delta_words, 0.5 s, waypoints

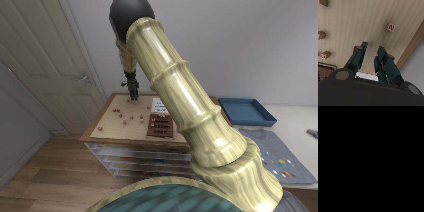R -204 530 722, 1 100 -1, 8 1 100, 30. Head -22 41. Camera 620, 0 66 75, 100 0 0

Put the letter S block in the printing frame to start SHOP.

R left 56 down 25 away 40 tipleft 1 E501500
